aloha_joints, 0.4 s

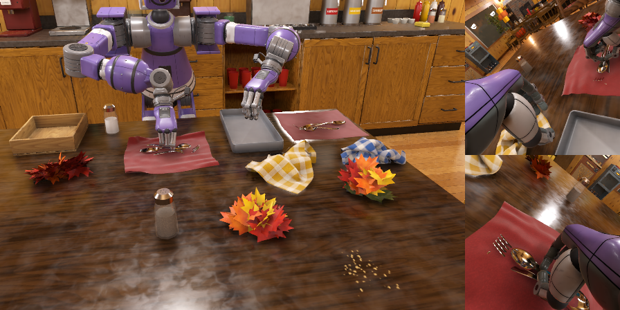R joints 117 20 -98 93 45 -72 83, 598 8 763, 0 0 -100, 100 1 0, 0, tips 18 36 106, 19 52 108, 7 44 63, -10 43 56. L joints 121 60 -84 83 108 -51 -29, 626 264 879, 10 -10 -99, -70 70 -14, 31, tips 15 -23 124, 21 -69 125, 4 -70 125, -13 -70 122. Torso joints 294. Base. Camera 1669 21 1258, -89 15 -44, 17 99 0
[2.104, 1.054, -1.471, 1.448, 1.884, -0.889, -0.509, 0.32, 0.015, -0.023, 0.124, 0.021, -0.069, 0.125, 0.004, -0.070, 0.125, -0.013, -0.070, 0.122, 2.041, 0.347, -1.714, 1.618, 0.778, -1.251, 1.451, 0.00, 0.018, 0.036, 0.106, 0.019, 0.052, 0.108, 0.007, 0.044, 0.063, -0.010, 0.043, 0.056, 0.294, 0.000, 0.000, 0.000]

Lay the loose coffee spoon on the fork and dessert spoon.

[2.105, 1.054, -1.471, 1.448, 1.884, -0.889, -0.509, 0.32, 0.015, -0.023, 0.124, 0.021, -0.069, 0.125, 0.004, -0.070, 0.125, -0.013, -0.070, 0.122, 2.040, 0.343, -1.717, 1.613, 0.777, -1.256, 1.448, 0.00, 0.018, 0.040, 0.104, 0.020, 0.048, 0.106, 0.007, 0.044, 0.063, -0.010, 0.043, 0.056, 0.294, 0.000, 0.000, 0.000]
